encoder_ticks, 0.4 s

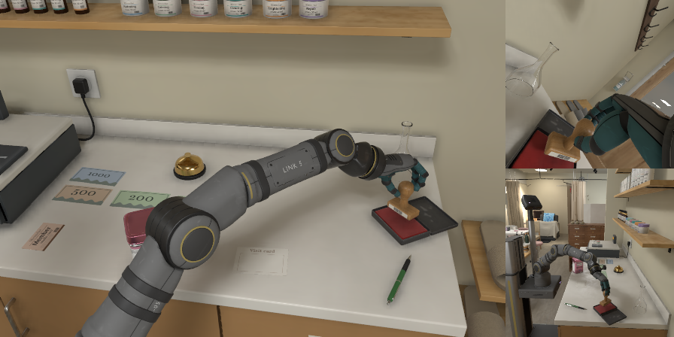R joints 32 42 -12 52 -29 35 47, 549 -463 100, 21 -33 -92, 35 -85 39, 25, tips 13 20 105, 17 58 105, 3 56 105. Torso joints 442. Camera -278 -338 674, 82 19 -55, 20 -98 -4
2416,2526,1917,2638,1723,2441,2584,25,13,20,105,17,58,105,3,56,105,442

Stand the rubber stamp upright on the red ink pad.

2401,2527,1892,2692,1707,2391,2622,10,13,28,103,17,51,104,3,54,104,442
